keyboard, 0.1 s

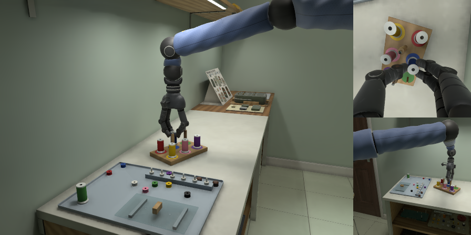R -14 357 1087, 0 100 0, -82 0 58, 16, tips 0 -20 176, 15 18 178, -15 17 178. Base. Camera 450, 0 26 97, 100 1 0

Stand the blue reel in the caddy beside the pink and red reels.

> f3 x15
